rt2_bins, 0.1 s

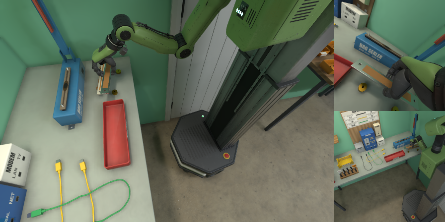R 547 -231 899, 0 0 -100, 96 -26 1, 28, tips 15 25 124, 23 68 125, 6 68 125, -11 43 56. Base. Camera 514 355 1419, -23 -50 -84, -93 36 4

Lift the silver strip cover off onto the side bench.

0 122 127 118 128 128 128 219 128 126 129 128 128 128 128 129 128 128 128 128 128 128 128
